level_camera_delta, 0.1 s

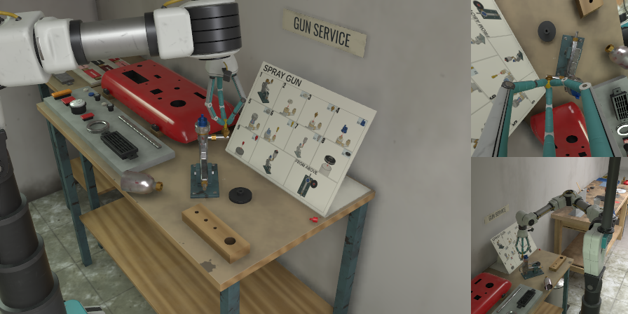R -29 643 1186, 4 100 2, -95 3 31, 6, tips 0 -11 199, 6 3 199, -9 4 199. Base. Camera 814, 0 54 84, 100 0 0

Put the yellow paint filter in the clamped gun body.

R499505500500500500494t500509497i488494495m512492495 B500500500
